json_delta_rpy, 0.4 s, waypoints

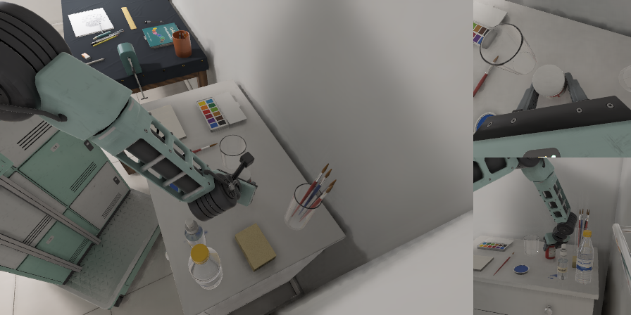R 790 176 55, 7 65 -75, 99 -10 0, 50. Camera 888 -150 646, -20 55 -81, 94 35 1

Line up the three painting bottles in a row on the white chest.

{"arm": {"position": {"x": 0.0, "y": -0.3, "z": 18.0}, "grip": 0.37}}
